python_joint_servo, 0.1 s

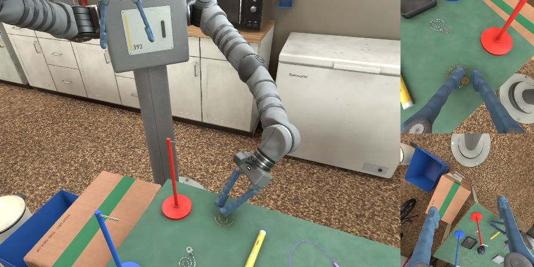R joints 116 34 -72 121 -103 132 -134, 324 -105 416, 0 0 -100, 0 100 0, 124. L joints 65 13 -64 36 -102 81 -104, 699 38 29, 3 -67 -74, -100 -1 -3, 15. Camera 1142 -181 646, -76 27 -59, 36 93 -3
right.servo_j([2.018, 0.599, -1.260, 2.105, -1.790, 2.307, -2.335])
right.gripper.move(0.124)
left.servo_j([1.141, 0.220, -1.120, 0.636, -1.780, 1.421, -1.815])
left.gripper.move(0.015)

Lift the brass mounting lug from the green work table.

left.servo_j([1.135, 0.209, -1.119, 0.614, -1.777, 1.413, -1.830])
